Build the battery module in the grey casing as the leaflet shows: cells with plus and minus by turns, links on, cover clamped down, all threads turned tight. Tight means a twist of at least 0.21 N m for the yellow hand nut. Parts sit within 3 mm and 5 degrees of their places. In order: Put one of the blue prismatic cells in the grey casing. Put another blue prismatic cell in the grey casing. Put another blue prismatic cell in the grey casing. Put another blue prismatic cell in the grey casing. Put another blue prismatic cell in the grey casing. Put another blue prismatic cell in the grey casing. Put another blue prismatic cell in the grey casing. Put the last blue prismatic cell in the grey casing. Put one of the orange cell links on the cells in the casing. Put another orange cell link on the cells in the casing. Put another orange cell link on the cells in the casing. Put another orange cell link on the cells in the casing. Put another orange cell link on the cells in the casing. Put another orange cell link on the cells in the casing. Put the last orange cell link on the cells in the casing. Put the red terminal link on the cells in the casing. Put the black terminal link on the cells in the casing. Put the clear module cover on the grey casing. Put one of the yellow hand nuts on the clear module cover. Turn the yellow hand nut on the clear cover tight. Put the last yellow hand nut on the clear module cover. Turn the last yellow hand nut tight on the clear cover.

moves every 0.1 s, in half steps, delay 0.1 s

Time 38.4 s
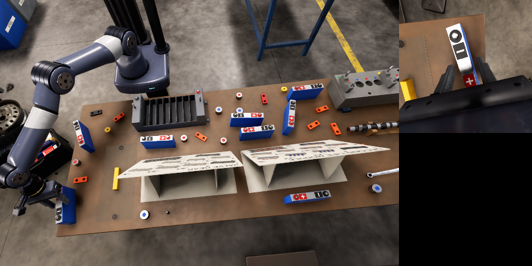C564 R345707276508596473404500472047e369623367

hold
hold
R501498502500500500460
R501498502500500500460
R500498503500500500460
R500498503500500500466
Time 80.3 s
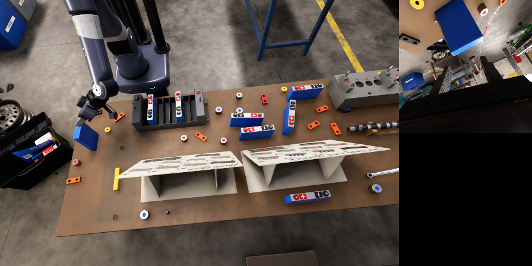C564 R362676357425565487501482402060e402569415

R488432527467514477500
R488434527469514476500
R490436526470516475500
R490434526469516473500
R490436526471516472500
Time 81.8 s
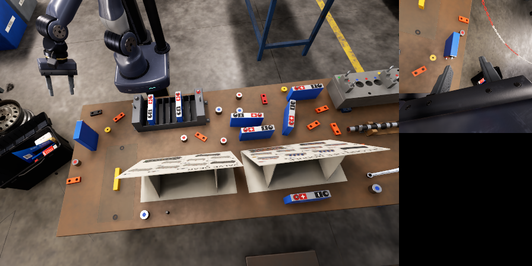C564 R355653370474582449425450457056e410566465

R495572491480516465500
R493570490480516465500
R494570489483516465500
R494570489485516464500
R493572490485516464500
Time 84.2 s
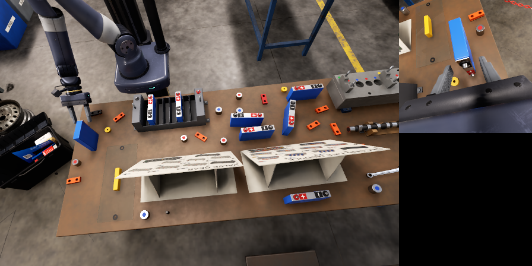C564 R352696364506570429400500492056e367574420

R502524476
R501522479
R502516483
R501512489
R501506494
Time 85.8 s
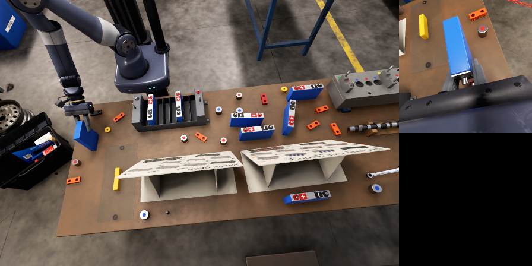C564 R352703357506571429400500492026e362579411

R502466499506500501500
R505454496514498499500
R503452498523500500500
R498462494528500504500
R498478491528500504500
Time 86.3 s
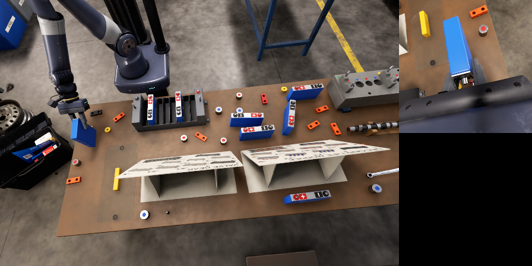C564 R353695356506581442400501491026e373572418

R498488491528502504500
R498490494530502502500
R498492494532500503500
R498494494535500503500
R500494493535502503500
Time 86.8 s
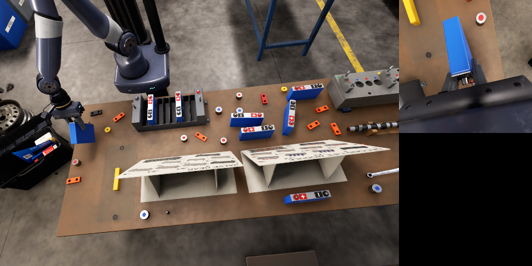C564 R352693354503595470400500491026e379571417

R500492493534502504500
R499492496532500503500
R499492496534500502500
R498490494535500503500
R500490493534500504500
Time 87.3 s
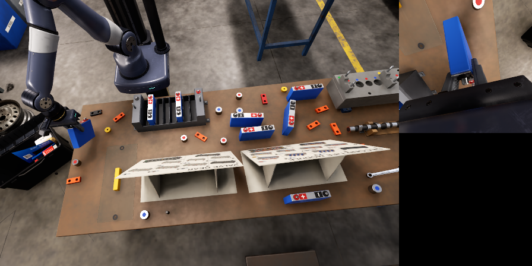C564 R352692352500600504400500492026e379575407

R501490494534502504500
R501488494534500502500
R501488494534500502500
R501490494535500503500
R501490494535500503500
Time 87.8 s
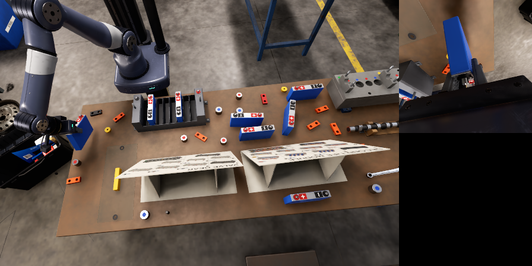C564 R352690350497594533400500492026e378584394

R500490493535500503500
R501502494535500503500
R501522494537500502500
R499548496530500502500
R500572497520500503500
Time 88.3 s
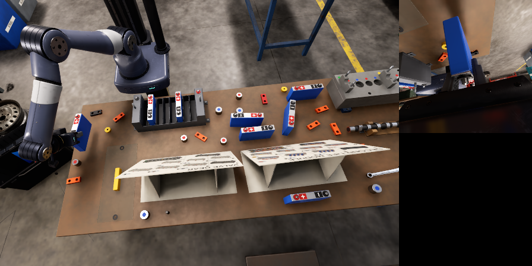C564 R352692348495577563400500492026e377599378

R500572500511500501500
R500554503
R500526503502500499500
R501506502
hold
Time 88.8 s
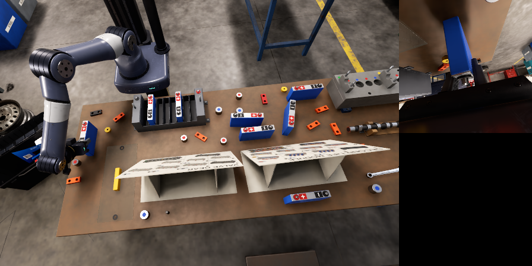C564 R352708347494571570400500492026e375613369

R501494502503500500500
hold
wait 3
R498494504
R498494504503500500500
hold
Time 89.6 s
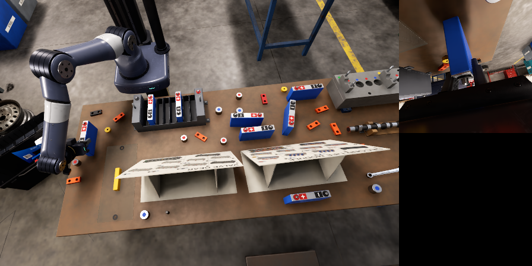C564 R352708347494571570400500492026e375613369

R501496502
hold
R501496502
R501500502
R501504502
R500506500
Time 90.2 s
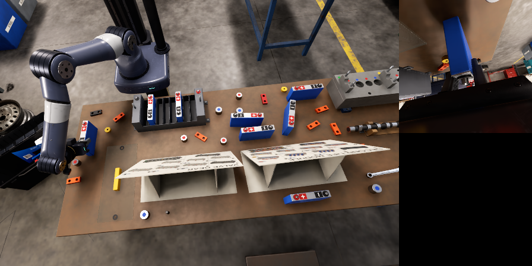C564 R352708347494570571400500492026e375614369

R500506500
R501506502
R501496502
hold
hold
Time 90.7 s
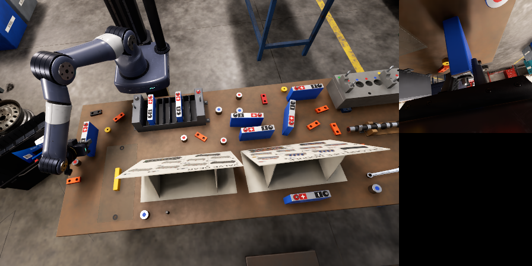C564 R352711347494571570400500492026e374615369

hold
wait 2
R500498503500500500530
hold
R500498503
hold
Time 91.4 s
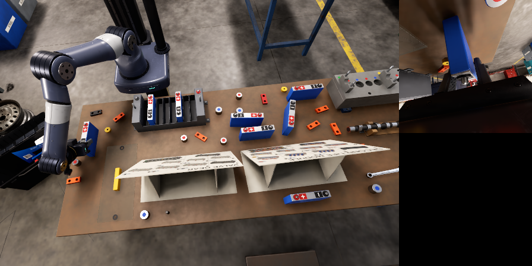C564 R352710347494571570400500492041e374615369

hold
hold
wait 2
R501488492
R503476480
R504464469
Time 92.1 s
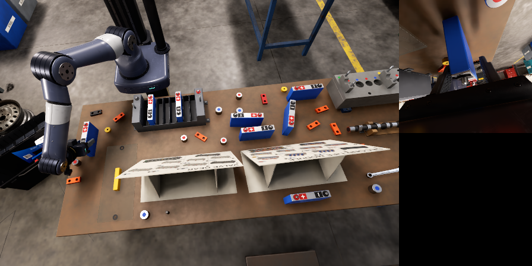C564 R352710346494570571400500492056e375615368

R504458462
R503462465
R503472475
R501484489
hold
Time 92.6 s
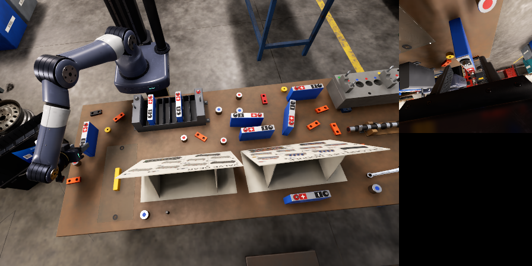C564 R352701338494570571400500492056e376617367

hold
R500484503497500500490
R499468506493500500500
R498466514484500499500
R499472521476500498500
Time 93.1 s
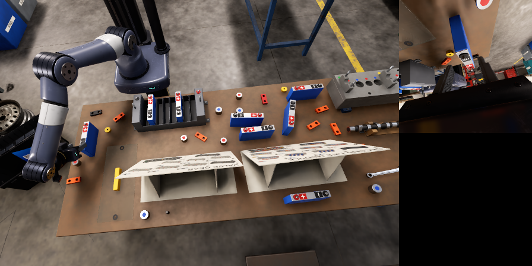C564 R352698337494571570400500492050e376613369

R498478524470500498500
R500486526468500497500
R500492526465500497500
R498496524465500497500
R498494524468500497500
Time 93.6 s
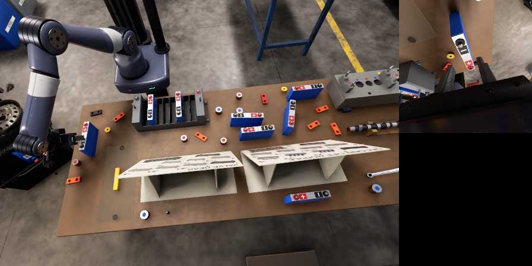C564 R352692342496587550400500492046e377593383

R498494524468500497500
R500496523465500497500
R497496522466500498500
R497500522469500499500
R497506520472500496500
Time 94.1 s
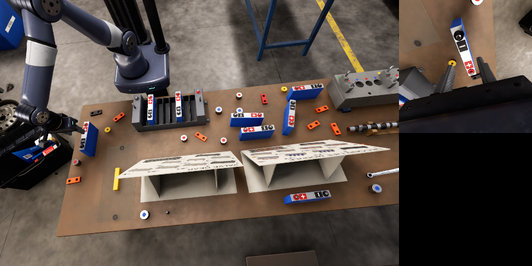C564 R352691349498598519400500492046e379579400

R498516514480500497500
R500520507489500499500
R500514503
hold
hold
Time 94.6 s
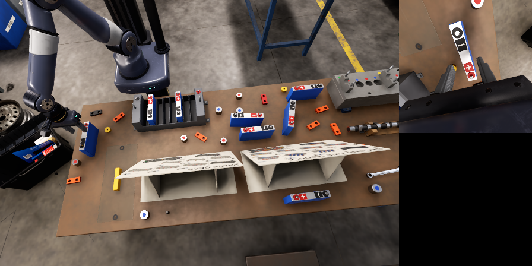C564 R351695352500600500400500492046e378576406

hold
hold
hold
R502502499
hold
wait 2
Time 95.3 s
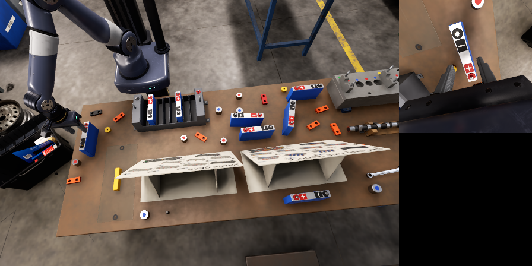C564 R351695352500600500400500492046e378576406

R500510500
R499524498
R499534498
R499536498
R500532500
R501522502
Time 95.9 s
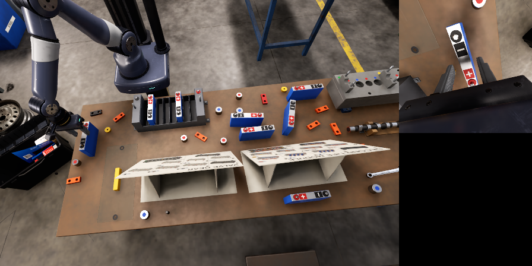C564 R351701352500600500400500492046e376579401

R500510503
hold
hold
R500498500
R500498500500500500460
R500498500500500500460
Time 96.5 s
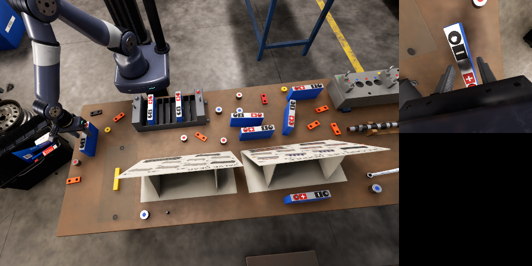C564 R351705352500600500400500492046e375580400

R501500502500500500460
R501500502500500500465
hold
hold
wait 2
R502486503
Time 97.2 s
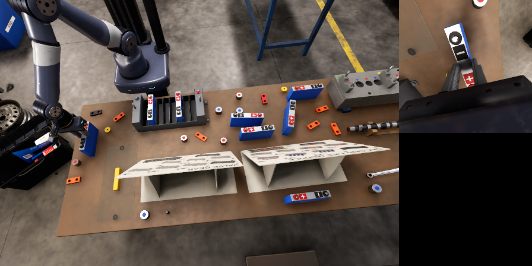C564 R351705351500600500400500492026e375580400

R506468505
R524446512
R543428520
R560424529
R570426535
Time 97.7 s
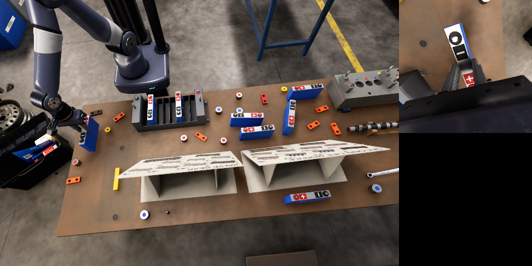C564 R358693355500600500400500492026e381575407

R575432535
R578434536
R579434537
R578434539
R576436537
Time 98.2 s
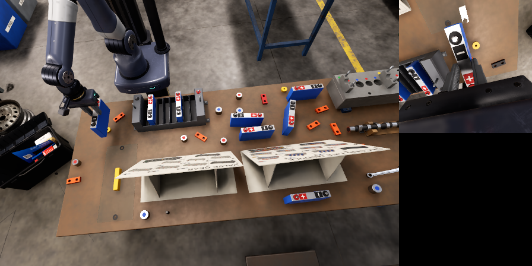C564 R379675365500600500400500492026e394566428

R578436536
R580434535
R582436538
R584444537
R590454534499500498500
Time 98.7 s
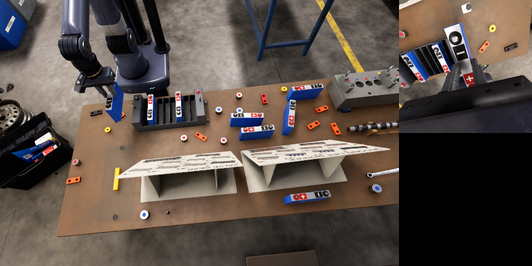C564 R401659375499600500400499492026e399563449

R596468530
R599480527
R601496523
R601508520
R603518516
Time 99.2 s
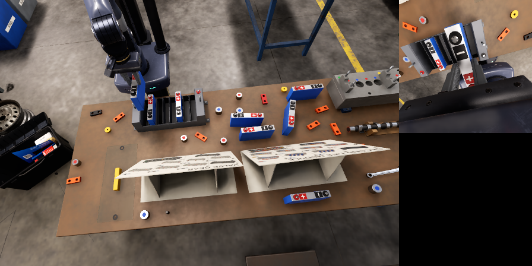C564 R425654382499600500400499492026e396564455

R602526515
R602530515
R601530513
R600528512
R599532514
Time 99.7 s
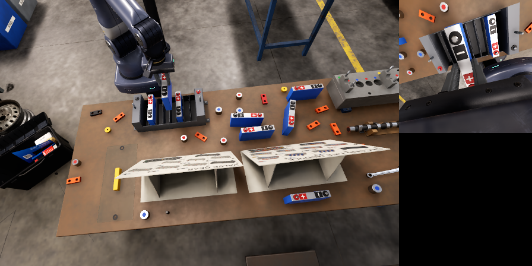C564 R456663387499600500400499492026e403564443

R592534515
R583536512
R558534506
R531530504
R511514501
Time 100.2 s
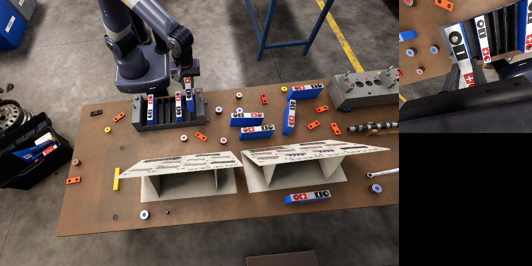C564 R476674390500600500400500492026e419567432

hold
hold
hold
R500496500
hold
R498500501
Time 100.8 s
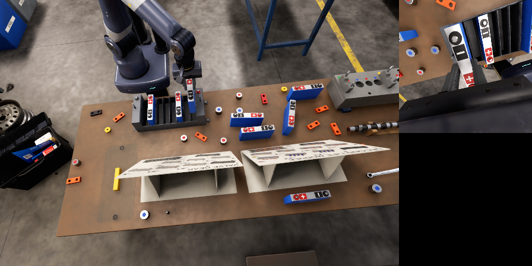C564 R477675390500600500400500492026e421568431

R497506500503500500500
R497514500
R497522500
R497530502
R498540501
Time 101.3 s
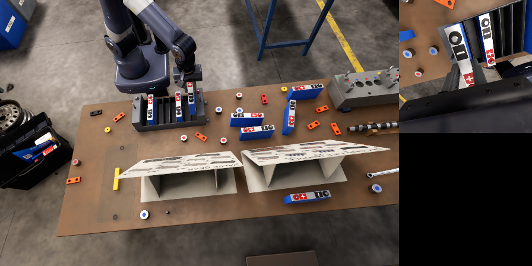C564 R477681390500600501400500492026e423569429

R498550501
R498552501
R498548501
R498546501
R497538500
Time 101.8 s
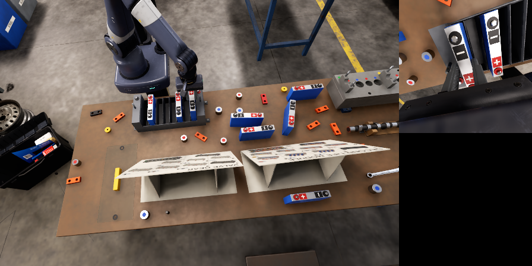C564 R478694390499600501400500492027e431572424

R497524500
R498512501
R498502501
hold
hold
R498500501500500500510
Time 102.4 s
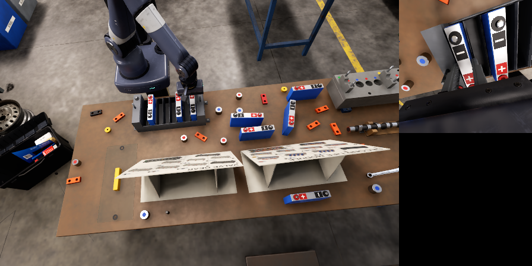C564 R477701390499600501400500492026e435575420

R498500501500500500509
hold
hold
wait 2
R493482498500502500500
R483464491500506500500
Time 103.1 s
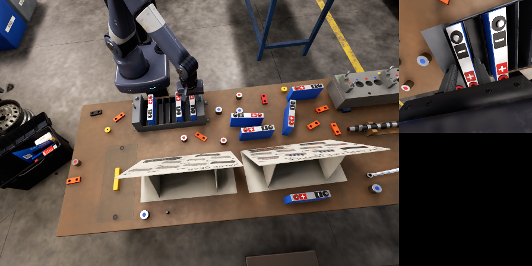C564 R478701390499600501400500492035e435575420

R460450475500516500500
R438446459500526500500
R425450449500532500500
R418454442500536500500
R415460442500536500500
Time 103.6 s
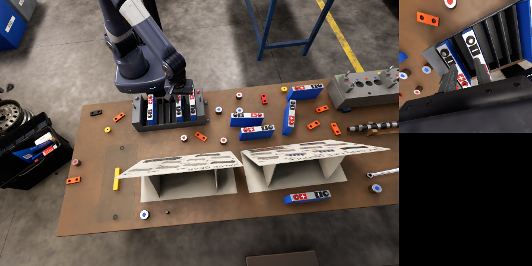C564 R465689382500600501401500511035e423570423

R414462440498536501500
R412462439498536501500
R412462439500538503500
R414462440500538503500
R412462439498538501500
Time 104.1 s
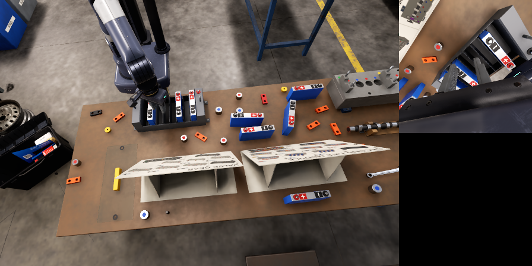C564 R442678365500600501410500544035e411567424

R412462439500536500500
R414464440500536500500
R418466442498536501500
R423466446500534503500
R440472458500526503500
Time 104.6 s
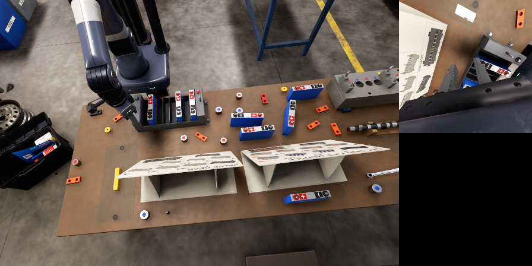C564 R419668349501600501431500573035e404567421

R459482473498516501500
R480492487500508500500
hold
hold
hold
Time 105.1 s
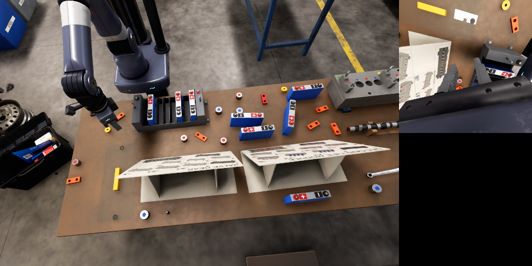C564 R409664342500600501442499582035e402568417

R498498501
hold
B500503501
B500510501
B501517502
B501523503
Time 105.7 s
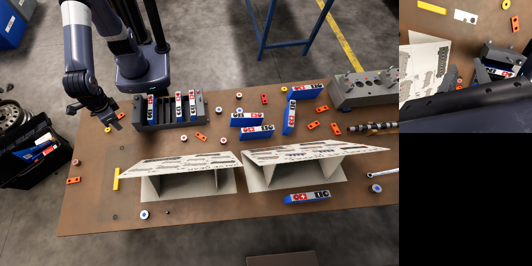C564 R410664342500600501442499581035e404568418

B501530505
B501536505
B501541506
B502547507
B502552508
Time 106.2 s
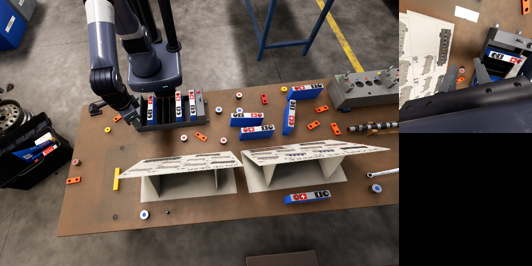C564 R431664343500600501441499580035e422568419

B502557508
B502561508
B502563509
B502566510
B502568510
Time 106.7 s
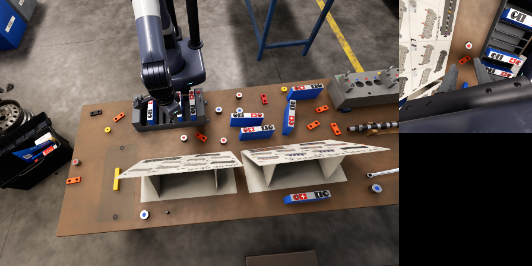C564 R467664346500600501438499578035e455568422

B502570510
B502571510
B502572510
B502570510
B502568510
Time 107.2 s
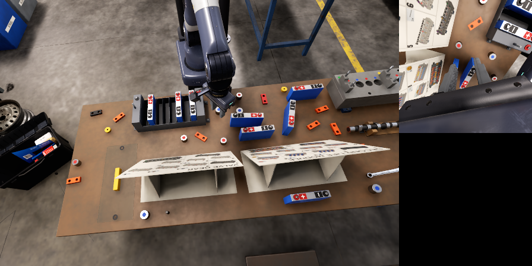C564 R510664352500600501435499576035e496568427

B502568510
B502565510
B501562509
B501558508
B502553508
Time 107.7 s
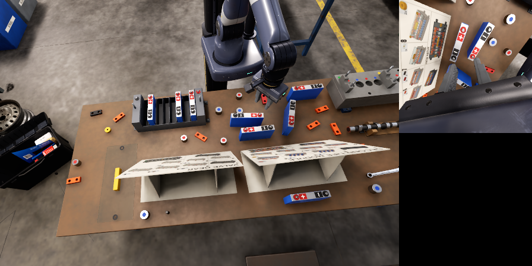C564 R548664358500600501432499574035e534568433

B502550508
B502545506
B501540505
B501533505
B501527504
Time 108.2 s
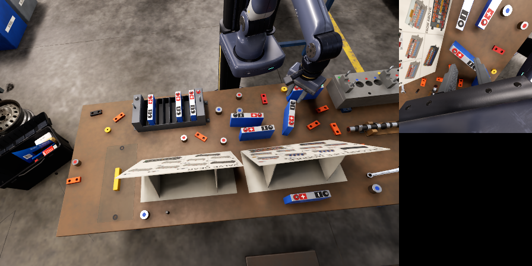C564 R580664365500600501430499572035e561568438

B501520503
B500514502
B500507501
B503501505
B510496518
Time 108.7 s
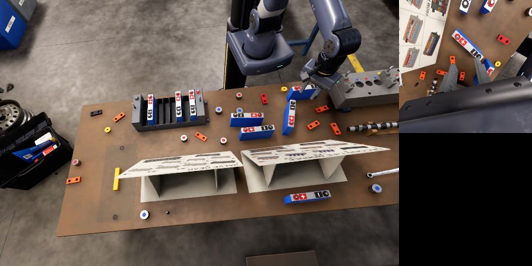C564 R591664367500600501430499571035e571568441

B518493534
B526490549
B532489559
B534488564
B534488565
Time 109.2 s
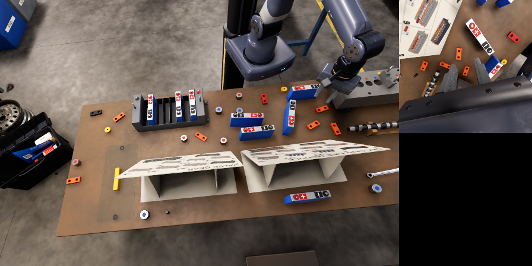C564 R607664361500600501420499560035e576568431

B532489559
B527490550
B519493536
B510496520
hold
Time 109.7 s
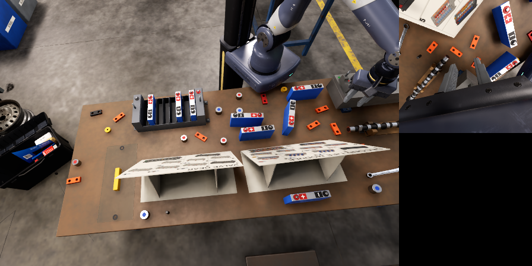C564 R629664356499600501410499543035e586568419

hold
hold
hold
R492494486500506500511
R481486469500512500500
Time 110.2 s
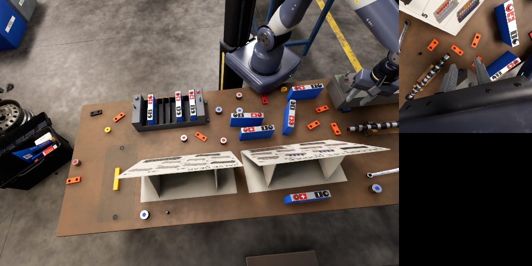C564 R631664357500600501409499541035e587568418

R471478449500520500500
R462472434500526500500
R455468421500530500500
R454468417498534501500
R451468414498534501500
